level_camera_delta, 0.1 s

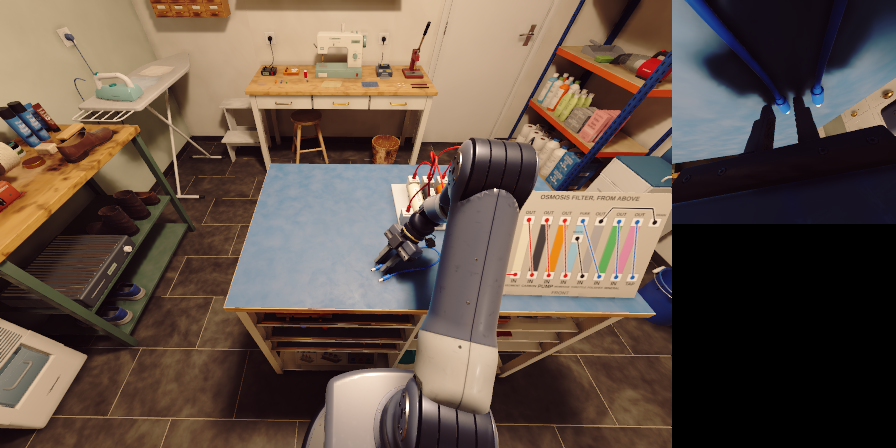R 141 670 447, -57 78 -25, 41 2 -91, 25. Base. Camera 692, 0 74 68, 100 0 0

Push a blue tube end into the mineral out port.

R500506500500500500500 B500500500
